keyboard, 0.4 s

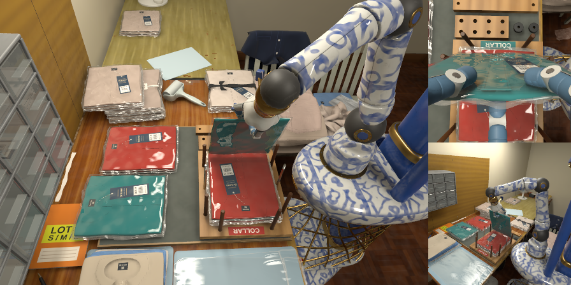R 136 542 564, -3 86 51, 90 25 -36, 36, tips 0 -34 145, 28 19 146, -9 2 144. Base. Camera 856, 4 74 67, 100 -5 0

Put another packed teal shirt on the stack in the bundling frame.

> d5 f42 s62 i11 j1 x4
